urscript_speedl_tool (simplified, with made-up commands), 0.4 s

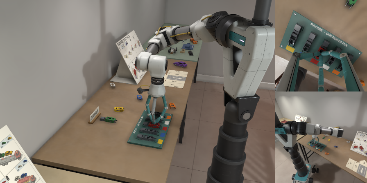R 105 707 1225, 0 100 0, 26 0 97, 3, tips 0 -9 198, 7 4 197, -6 3 197. Base. Camera 746, 1 41 91, 100 -3 0

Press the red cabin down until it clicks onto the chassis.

speedl(in_tool([0.000, 0.000, 0.025, 0.00, 0.00, 0.00]), a=5)
rq_move(229)
set_thumb([0.000, -0.007, 0.003])
set_index([0.007, 0.005, 0.003])
set_middle([-0.010, 0.006, 0.003])
set_base([0.000, 0.000, 0.000])
